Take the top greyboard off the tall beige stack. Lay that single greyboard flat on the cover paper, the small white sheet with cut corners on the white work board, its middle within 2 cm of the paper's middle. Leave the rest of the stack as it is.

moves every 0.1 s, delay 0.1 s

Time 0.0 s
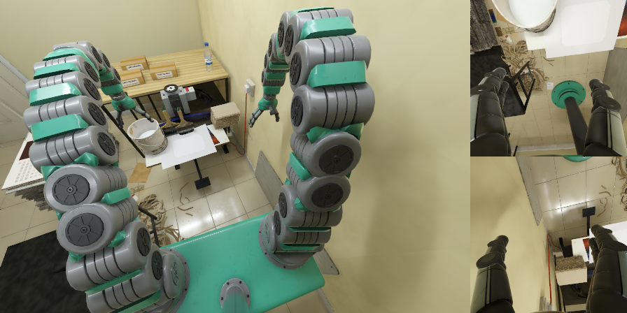C555 R540647409500600500403500477126t500425646i512574647m488574647e540535361 L372644404500600500597500523126t500575645i512426647m488426647e396555348

hold
R497504504502503501500t500506500i500494500m500494500
R493510511507509502500t500512500i500489500m500489500
R487517520512515503500t500511500i500489500m500489500
R482524528517520504500t500509499i500490499m500490499
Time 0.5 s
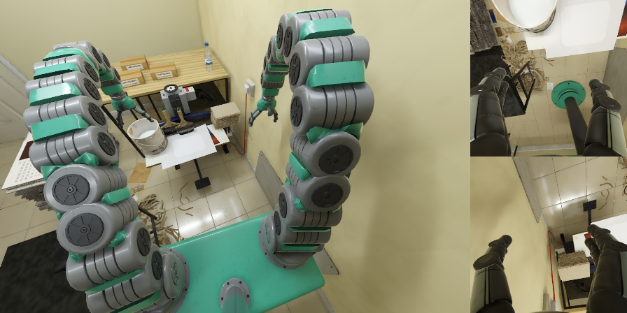C555 R538649413498600506401499485115t500434646i512565647m488565647e540536361 L372644404500600500597500523126t500575645i512426647m488426647e396555348

R478529534520523504500t500506500i500496500m500496500
R475531538522525503500t500504500i500496500m500496500
R474533539523524502500t500500501i500496500m500496500
R474533540524522501500t500512502i500486501m500486501
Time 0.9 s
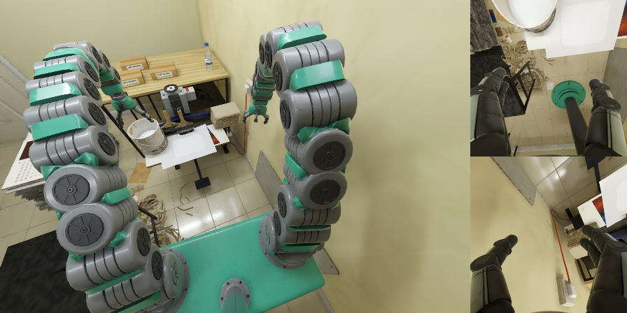C555 R529661427500595532402494517100t500441646i512558647m488558647e530545364 L372644404500600500597500523126t500575645i512426647m488426647e396555348

R474533541524520503500t500501500i500499500m500499500
R474533540522518505500t500508500i500495501m500495501
R474533540520516508500t500495498i500506499m500506499
R473533541519515512500
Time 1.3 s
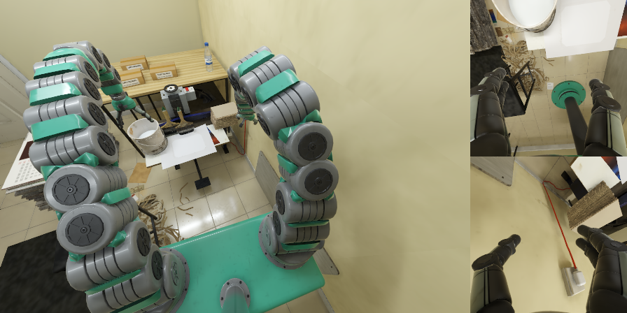C555 R518675444508582557410481540088t500447647i512552648m488552648e510563368 L372644404500600500597500523126t500575645i512426647m488426647e396555348

R474533542518514517500i500505499m500505499
R475533542516512521500
R476533542513511525500e522542540
R475534542511509528500e524546537 L500500500
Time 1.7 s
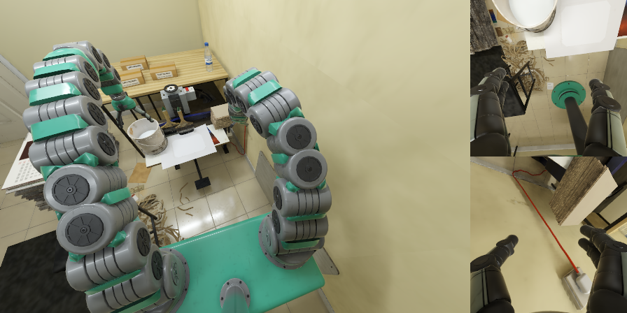C555 R507688461502570571428452549098t500442645i512557647m488557647e505583377 L372644404500600500597500523126t500575645i512426647m488426647e396555348

R476533542509507530500e527550534
R478532538507505530500e527551530
R480528536506503528500e524552525
R481531536506502529500e522558523
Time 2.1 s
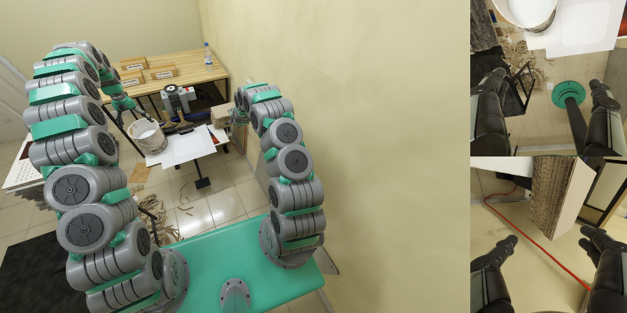C555 R497698476485561578454426549098t500442645i512557647m488557647e514600391 L371644403500600500597500523126t500575645i512426647m488426647e396555348

R487536534505501527500
R490527524504499520500
R491510514504498512500 L500500500
R496505505 L500500500
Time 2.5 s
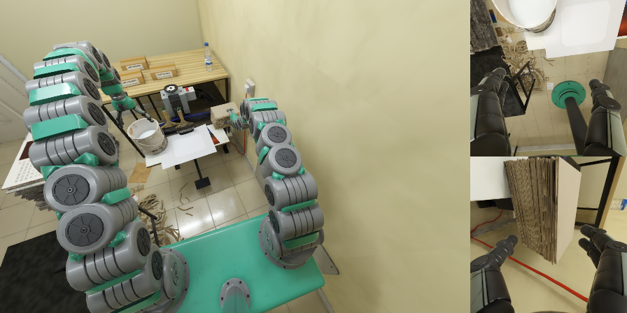C555 R491710488469550581480414546098t500442645i512557647m488557647e520620398 L372644404500600500597500523126t500575645i512426647m488426647e396555348

R499500502
hold
L500500500
R498502507
